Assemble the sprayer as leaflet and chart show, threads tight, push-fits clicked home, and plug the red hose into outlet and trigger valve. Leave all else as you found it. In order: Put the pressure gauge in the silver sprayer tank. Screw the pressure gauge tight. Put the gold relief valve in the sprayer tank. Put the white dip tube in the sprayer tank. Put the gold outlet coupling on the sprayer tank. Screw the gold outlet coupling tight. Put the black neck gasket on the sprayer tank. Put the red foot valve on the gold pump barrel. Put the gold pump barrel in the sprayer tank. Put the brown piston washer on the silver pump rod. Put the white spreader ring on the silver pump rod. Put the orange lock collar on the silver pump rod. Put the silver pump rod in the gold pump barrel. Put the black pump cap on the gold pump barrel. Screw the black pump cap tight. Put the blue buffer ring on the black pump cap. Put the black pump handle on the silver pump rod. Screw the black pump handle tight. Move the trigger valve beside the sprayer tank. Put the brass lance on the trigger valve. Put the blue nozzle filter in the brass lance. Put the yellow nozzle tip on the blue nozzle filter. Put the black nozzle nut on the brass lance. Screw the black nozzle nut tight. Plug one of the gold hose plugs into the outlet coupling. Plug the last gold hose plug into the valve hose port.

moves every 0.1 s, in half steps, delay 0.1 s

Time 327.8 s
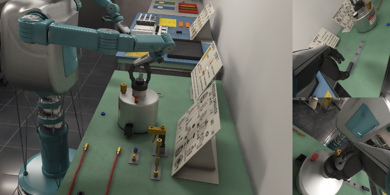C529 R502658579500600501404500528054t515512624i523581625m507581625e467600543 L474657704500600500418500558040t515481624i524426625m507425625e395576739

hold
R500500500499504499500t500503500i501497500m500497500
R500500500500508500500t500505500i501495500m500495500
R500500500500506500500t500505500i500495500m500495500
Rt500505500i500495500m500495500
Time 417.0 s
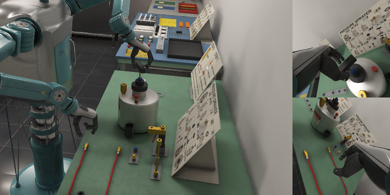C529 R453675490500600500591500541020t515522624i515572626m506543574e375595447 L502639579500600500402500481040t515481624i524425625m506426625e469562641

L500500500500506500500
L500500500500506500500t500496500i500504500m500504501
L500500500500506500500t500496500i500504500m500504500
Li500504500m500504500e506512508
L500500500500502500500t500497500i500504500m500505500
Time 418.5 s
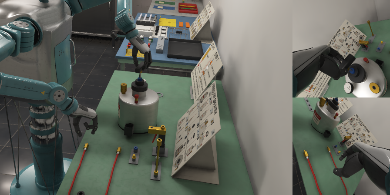C529 R453675490500600500591500541020t515522624i515572626m506543574e375595447 L502640579501600500415501553019t515470624i524435625m506438625e469567659

L500510503501570501500
L501510501500568500500t503473490
L501508501499568501500
L500508503500570503500
L500510500501570501500
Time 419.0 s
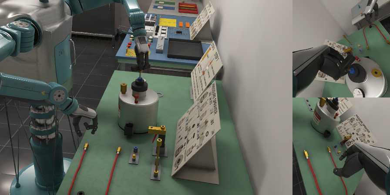C529 R453675490500600500591500541020t515522624i515572626m506543574e375595447 L502640579501600500464501593018t515470624i524435625m506438625e468573667

L500510500501572501500
L499508501501572501500
L499508501500572503500e516544463
L500510500501572501500e515530449
L500510500501572501500e515524437
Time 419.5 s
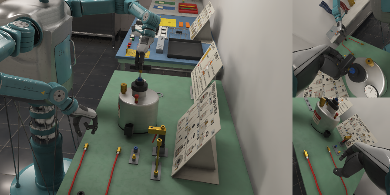C529 R453675490500600500591500541020t515522624i515572626m506543574e375595447 L502640579501600499528500596018t515470624i524435625m506438625e473587662

L500508500501572501500e512520432
L501508501501572501500e510516422
L501508501501572501500e506510415
L500508500503572500500e500506412
L500510500503572500500e496500405
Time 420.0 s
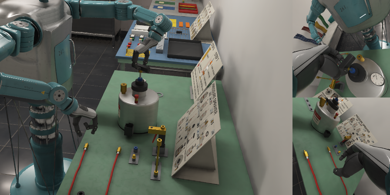C529 R453675490500600500591500541020t515522624i515572626m506543574e375595447 L502640579500600499581501559018t516470624i524435625m506438625e476591644

L501508501503570500500e491498404
L500508500503552500500e489498427
L500508500503526500500e492504465
Le497506489
hold
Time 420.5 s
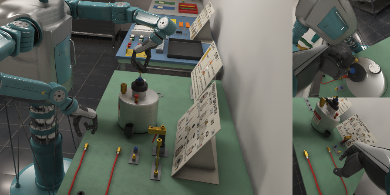C529 R453675490500600500591500541020t515522624i515572626m506543574e375595447 L502640579500600499598500519018t515470624i524435625m506438625e474591626

hold
L500504500
L501496501
L501494501
L500494500
hold
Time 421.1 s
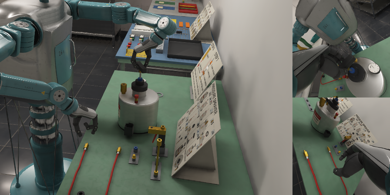C529 R453675490500600500591500541020t515522624i515572626m506543574e375595447 L502640579500600500598500519019t515470624i524435625m506438625e474591625

hold
hold
hold
Lt505473490i497515495
L499498499
hold
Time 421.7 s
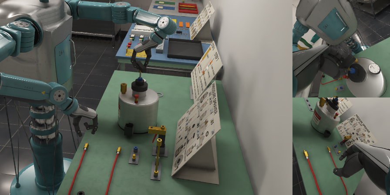C529 R453675490500600500591500541020t515522624i515572626m506543574e375595447 L502639579500600500598500519019t515470624i524435625m506438625e474591625

hold
Lt504474490
Lt502487497i499507498m500506498
Lt500501500i500499500m500500501
Lm500499500
Lt500501500i500498500m500498500
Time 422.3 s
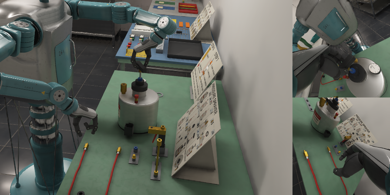C529 R453675490500600500591500541020t515522624i515572626m506543574e375595447 L502639579500600500598500519020t515472624i523435625m506438625e474591625

Lt500501500i500498500m500498499
Lt500503500i500497500m500497500
Lt500508500i500492500m500490500
Li500494500
hold
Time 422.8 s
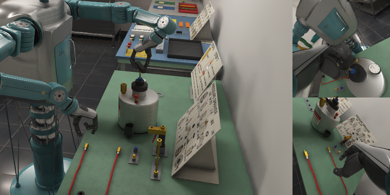C529 R453675490500600500591500541020t515522624i515572626m506543574e375595447 L502639579500600500598500519034t515478624i523428626m506430625e474590625

hold
hold
hold
L500490500
L500474500
L500464500
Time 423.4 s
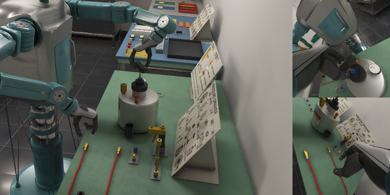C529 R453675490500600500591500541020t515522624i515572626m506543574e375595447 L502637579500600500598500519040t515481624i523426626m506426625e474590625

L500464500
L500474500
L500488500
hold
L500500500
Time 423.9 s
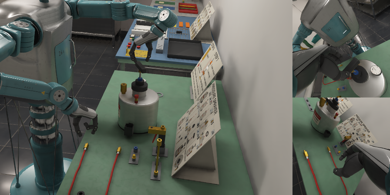C529 R453675490500600500591500541020t515522624i515572626m506543574e375595447 L502631579500600500598500519040t515481624i523426626m506426625e474587624

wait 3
L500502500
hold
hold
L499498504500496500500t500499500
L494484521500482500500e508486559
L487472543500466500500e509476607
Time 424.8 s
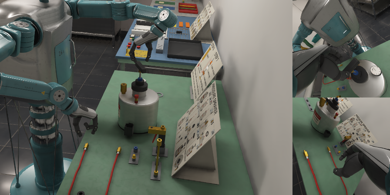C529 R453675490500600500591500541020t515522624i515572626m506543574e375595447 L501631580500600500598500522040t515481624i523426626m506426625e474587625

L478476564500450500500
L471488574499438501500
L468494577499434501500
L470494579499434501500e458496647
Re504494498 L470494579499434501500e446490633
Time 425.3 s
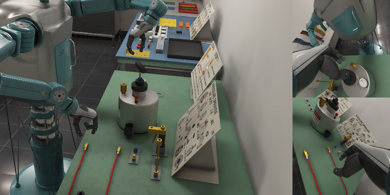C529 R453675490500600500591500541020t515522624i515572626m506543574e375595447 L495627597501600501575499566039t515480624i523426626m506426625e473583661

L470496579499436501500e434492622
L470496579499436501500
L471498577499436501500
L471496577499436501500
L471494577499436501500
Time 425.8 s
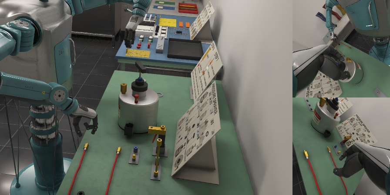C529 R453675490500600500591500541020t515522624i515572626m506543574e376594447 L487625618501600500524500597039t515480624i523426626m506426625e454582693

L470496576501436501500
L470496576501436501500
L473496576500436500500
L471496577500436500500
L471496577500436503500
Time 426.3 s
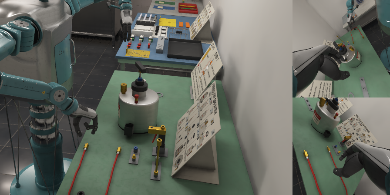C529 R453675490500600500591500541020t515522624i515572626m506543574e375594447 L479624639501600500465500594039t515480624i523426626m506426625e427587712

L470494576500436503500e404538520
L471494574500436500500e410542511
L474496572500440500500e421542502
L483498544500462500500
L493500516501486501500
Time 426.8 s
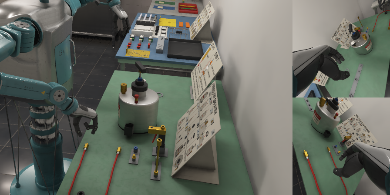C529 R453675490500600500591500541020t515522624i515572626m506543574e375595447 L471623658501600499420501560039t515480624i523426626m506426625e401598717

hold
hold
hold
Rt500496501i500505501m500500505
Rt500486502i502515502m499505523
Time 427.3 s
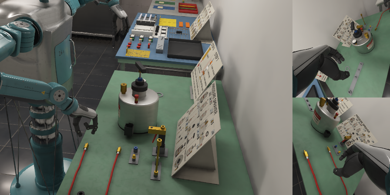C529 R453675490500600500591500541020t515522624i515572626m506543574e375595447 L471623659500600500418500558039t515480624i523426626m506426625e400599717

Rt500475501i505526500m499527543
Rt500472498i506526498m499552544
Rt500478497i505518497m501552527
Ri504509498m501538508
Rm501519500
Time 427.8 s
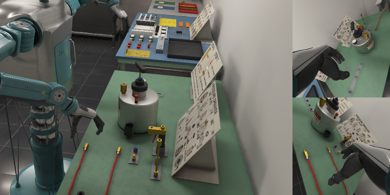C529 R453675490500600500591500541094t515490624i522604625m505594626e375595447 L471623659500600500418500558039t515480624i523426626m506426625e400599717

hold
hold
hold
R540496519500508500500t500505501i500497501m501497500
R582494536500518500500t500507502i500498500m500498500
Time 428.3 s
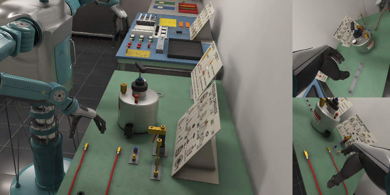C529 R454675490500600500591500540096t515488623i524605624m506606625e375595447 L471623659500600500418500558039t515480624i523426626m506426625e400599717

R600492542500520500500t500513503i500495501m500495501
R599492544500520500500t500502500i500499500m500499500
R596490544499522499500t500498499i500499500m500498500
R598490542499522499500t500495499
R599492544501520499500m500499500e606510531
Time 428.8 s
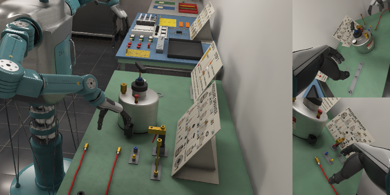C529 R479673502500600500597500522093t515494624i524601625m506602625e404600447 L471623659500600500418500558039t515480624i523426626m506426625e400599717

R598492545501520499500e603506539
R596492544499520499500e599504546
R598490542499520499500
R598492542499522499500
R595494542500520500500
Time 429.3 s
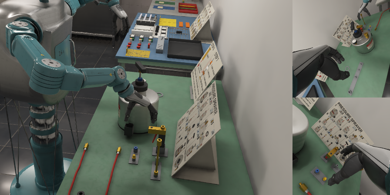C529 R506670514500600500600500503094t515492624i524601625m506602625e431602459 L471623659500600500418500558039t515480624i523426626m506426625e400599717

R585504538501518499500
R570510530500516497500e554510559
R540510516
R514504505
hold
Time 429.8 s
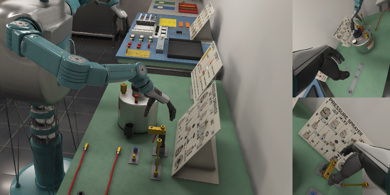C529 R523671522500600500600500490094t515493624i524601625m506602625e447604474 L471623659500600500418500558039t515480624i523426626m506426625e400598717

R499500499500500500500
hold
hold
R501528499
R503554497
R500558497
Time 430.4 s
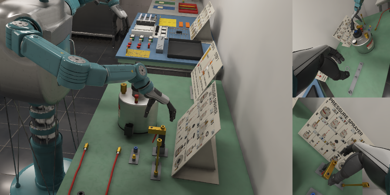C529 R523673522500600500600500490094t515493624i524601625m506602625e448606475 L471623659500600500418500558039t515480624i523426626m506426625e399598717

R500546500
R500542500
R500540500
R500524500e503508506
Re503498503
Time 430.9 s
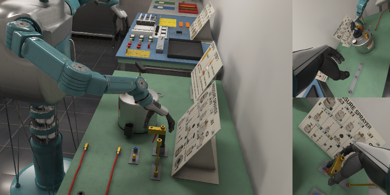C529 R524687521500600500600500490094t515493624i524601625m506602625e448613478 L471623659500600500418500558039t515480624i523426626m506426625e399598717

R500500500
hold
hold
hold
hold
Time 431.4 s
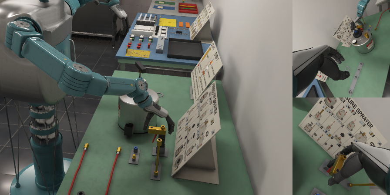C529 R523688521500600500600500491094t515493624i524601625m506602625e448613478 L471623659500600500418500558039t515480624i523426626m506426625e399598717

R501498501
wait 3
Rt500505500i500494500m500495500
hold
Rt500505500i500495500m500495500
Rt500504500i500495500m500495500
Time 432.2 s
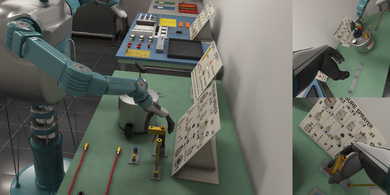C529 R524688522500600500600500491086t515497625i524596625m506598625e448613478 L471623659500600500418500558039t515480624i523426626m506426625e399598717

Rt500504500i500494500m500495500
Rt500504500m500495500
Rt500501500i500495500m500495500
Rt500499500i500499500m500495500
Rm500495500
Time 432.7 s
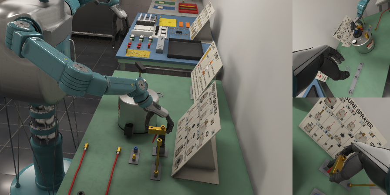C529 R524688522500600500600500491075t515500624i524590625m506591625e448613478 L471623659500600500418500558039t515480624i523426626m506426625e399598717

Rt500501500i500499500m501500500
Rt500510501i500495501m500498500
Rt500518500i500491500m500494499
Rt501523500i499489500m500490499
Rt501521500i499489500
Ri499488500m500489499
hold
Rt501521500
hold
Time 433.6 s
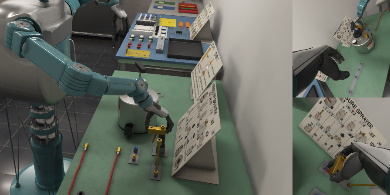C529 R524688522500600500600500491072t515502625i524588625m507588625e448613478 L471623659500600500418500558039t515480624i523426626m506426625e399598717

hold
R500482500
R500464500
R500452500
R499450501
R499450501
